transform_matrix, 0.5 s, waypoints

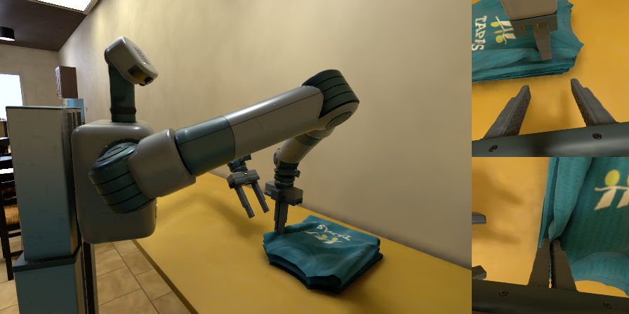R 544 -25 879, -1 3 -100, 37 -93 -4, 4. L 504 69 915, 24 -59 -77, -93 -37 0, 70. Base. Camera 109 -759 1293, 33 93 -18, 94 -33 3
right matrix: 0.927 0.374 -0.012 0.544 0.374 -0.927 0.033 -0.025 0.001 -0.036 -0.999 0.879; gripper: 0.004
left matrix: 0.286 -0.927 0.241 0.504 -0.713 -0.374 -0.593 0.069 0.640 -0.003 -0.768 0.915; gripper: 0.070
base: 0.000 0.000 0.000

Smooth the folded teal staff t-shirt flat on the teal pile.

right matrix: 0.928 0.373 0.005 0.543 0.373 -0.928 -0.002 -0.023 0.004 0.004 -1.000 0.872; gripper: 0.006
left matrix: 0.286 -0.927 0.241 0.504 -0.713 -0.374 -0.593 0.068 0.640 -0.003 -0.768 0.915
